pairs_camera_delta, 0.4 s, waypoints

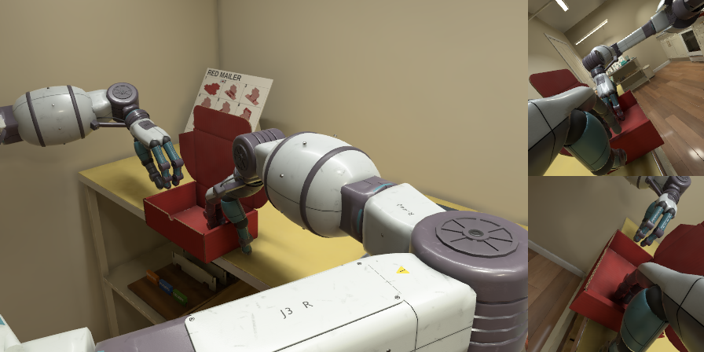R -73 133 959, 10 90 43, -63 -27 73, 87, tips 21 4 154, 30 112 155, 6 111 155. L -249 13 1085, 27 95 13, -67 10 73, 28, tips 21 -34 153, 30 -82 154, 5 -82 154. Base. Camera 1377, 0 -92 -40

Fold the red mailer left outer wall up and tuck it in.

R: position x=+2 y=+12 z=+2 rotation rx=-2.1 ry=+0.4 rz=-1.7 grip=-15 thumb thumb_x=+0 thumb_y=+0 thumb_z=+0 index index_x=+1 index_y=-10 index_z=+1 middle middle_x=+0 middle_y=+0 middle_z=+0 | L: position x=+0 y=+21 z=+9 rotation rx=-0.1 ry=+0.0 rz=+0.0 grip=-1 thumb thumb_x=+0 thumb_y=+1 thumb_z=+0 index index_x=+0 index_y=+0 index_z=+0 middle middle_x=+0 middle_y=+0 middle_z=+0 | base forward=+0 left=+0 turn_left=+0.0
